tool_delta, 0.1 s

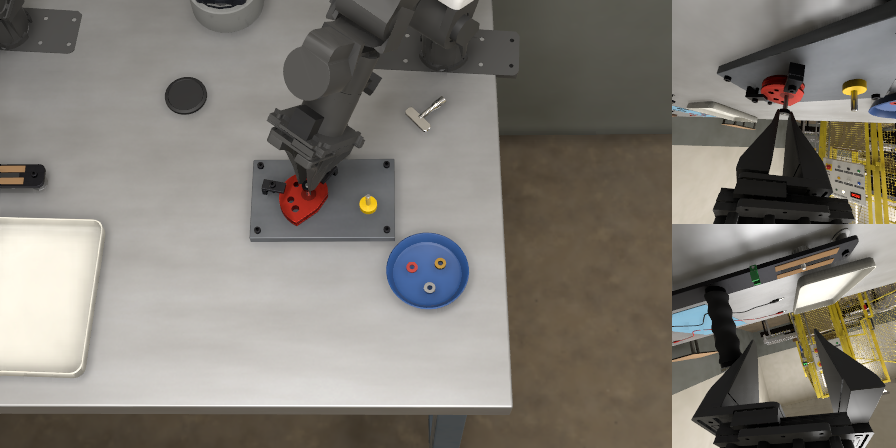R -547 1158 658, 10 59 -80, 99 -10 5, 75. L -87 1217 615, -43 73 -53, 78 0 -63, 13. Camera 1273, -4 91 41, 100 5 0

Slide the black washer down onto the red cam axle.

L504500504500501500490
